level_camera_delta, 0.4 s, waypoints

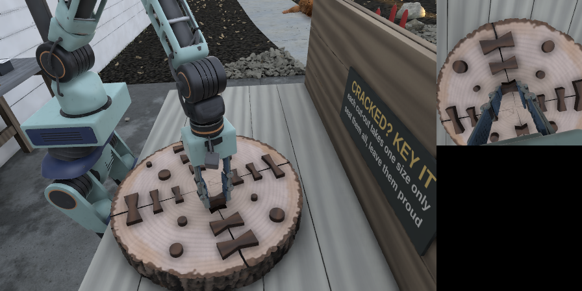R -44 466 443, 0 100 -1, -93 0 -37, 39. Base. Camera 574, -5 59 80, 100 8 0

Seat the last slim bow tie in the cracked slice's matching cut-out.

R501511497501501499490 B500500500
